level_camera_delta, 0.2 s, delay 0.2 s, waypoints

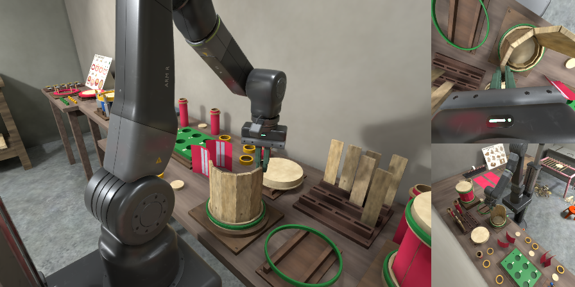R 120 365 590, 0 100 0, -95 0 32, 7. Base. Camera 1401, -1 44 90, 100 2 0

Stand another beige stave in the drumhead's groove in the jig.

R500500500499501500510 B500500500
